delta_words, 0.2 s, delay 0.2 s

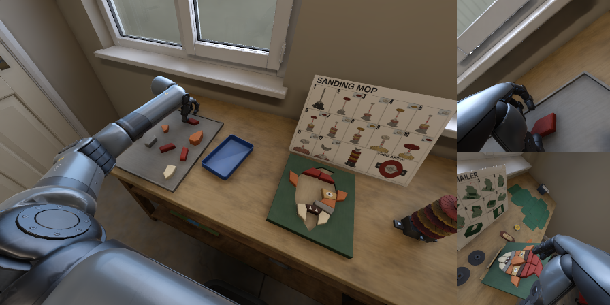R 707 161 108, -24 97 -4, 85 19 -49, 96, tips 17 -13 122, 29 106 123, 6 107 125, -18 107 121. L -180 521 694, 0 100 0, -34 0 -94, 26, tips 17 -17 108, 27 -75 109, 6 -43 75, -13 -40 67. Base. Head 22 48. Camera 1342, 0 74 67, 100 0 0

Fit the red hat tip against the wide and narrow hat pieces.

R right 0t500500500 L down 16 tipaway 0 close 8t501494499i500505500m500500500r500500500 B500500500 E500500
